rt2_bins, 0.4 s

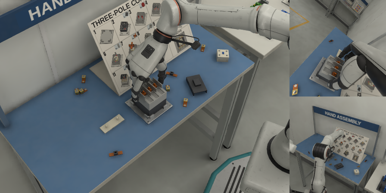R 595 89 96, 0 0 -100, 36 93 0, 65, tips 21 6 177, 21 124 178, 9 61 98, -14 58 85, -31 57 77. Base. Camera 230 835 1115, 28 -55 -79, -89 -45 0

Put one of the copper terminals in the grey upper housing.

0 128 128 142 128 128 128 137 128 129 128 128 128 128 128 129 131 128 129 132 128 128 128 128 128 128
